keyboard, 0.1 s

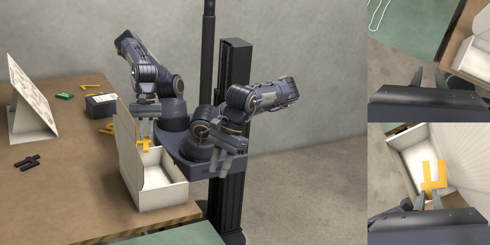R -117 699 1336, 2 95 -30, -100 0 -6, 17. L 115 664 1064, -25 94 -23, -67 0 75, 30. Base. Camera 844, 1 43 90, 100 -2 0

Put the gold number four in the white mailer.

R> d7 f2 s26 q2 x17
